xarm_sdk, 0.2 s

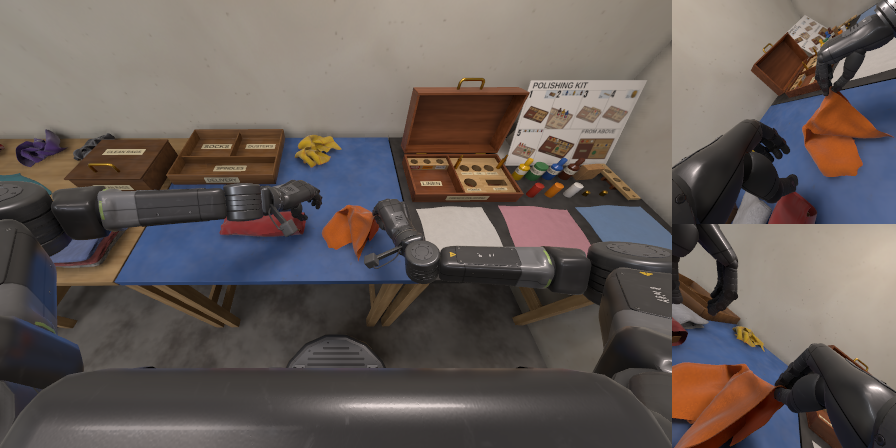R 466 -119 105, 60 14 -79, 77 18 62, 0, tips 14 39 125, 19 52 126, 4 48 126, -13 47 122, -28 49 109. L 465 73 126, 21 -16 -96, -72 64 -27, 32, tips 15 -23 124, 21 -70 126, 4 -70 125, -13 -70 122, -27 -72 109. Base. Head 0 54. Camera 66 0 626, 58 0 -82, 0 -100 0
right.set_servo_cartesian([465.9, -119.3, 105.2, 142.0, -0.1, 103.3])
right.set_gripper_position(0)
right.move_thumb(14.3, 39.2, 124.9)
right.move_index(19.2, 51.5, 125.8)
right.move_middle(4.5, 48.0, 125.9)
right.move_ring(-12.7, 47.0, 122.0)
right.move_little(-27.9, 49.0, 109.4)
left.set_servo_cartesian([465.0, 73.2, 126.0, -164.5, 1.0, -131.6])
left.set_gripper_position(282)
left.move_thumb(14.8, -23.4, 124.1)
left.move_index(20.8, -70.2, 125.5)
left.move_middle(3.9, -70.3, 125.3)
left.move_ring(-12.8, -70.5, 121.7)
left.move_little(-27.4, -72.4, 109.3)
base.move(0.0, 0.0, 0.0)
head.move(0.0, 54.5)

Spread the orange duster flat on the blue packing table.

right.set_servo_cartesian([470.8, -125.1, 113.0, 142.9, 0.0, 102.9])
right.set_gripper_position(5)
right.move_thumb(17.1, 62.1, 115.5)
right.move_index(19.4, 37.3, 120.0)
right.move_middle(4.7, 41.4, 122.2)
right.move_ring(-12.7, 47.3, 122.0)
right.move_little(-27.8, 49.7, 109.4)
left.set_servo_cartesian([452.1, 82.7, 123.1, -161.2, 1.2, -125.8])
left.set_gripper_position(284)
left.move_thumb(14.8, -23.5, 124.1)
left.move_index(20.4, -71.1, 125.7)
left.move_middle(3.9, -70.4, 125.2)
left.move_ring(-13.0, -70.8, 121.9)
left.move_little(-27.7, -72.6, 108.9)
